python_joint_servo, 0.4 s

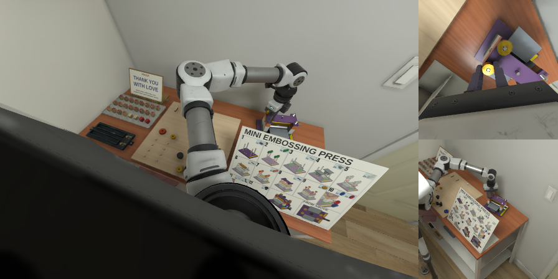R joints -39 101 99 94 80 80 -116, 778 -73 130, 1 0 -100, 88 -47 1, 24. Torso joints 682. Base. Head 22 56. Camera 236 27 641, 52 21 -83, 37 -93 0
arm.servo_j([-0.678, 1.761, 1.720, 1.648, 1.398, 1.403, -2.021])
arm.gripper.move(0.024)
torso.move(0.682)
base.move(0.000, 0.000, 0.000)
head.move(0.383, 0.978)

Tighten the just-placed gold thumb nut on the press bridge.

arm.servo_j([-0.678, 1.730, 1.691, 1.646, 1.429, 1.438, -1.152])
arm.gripper.move(0.000)
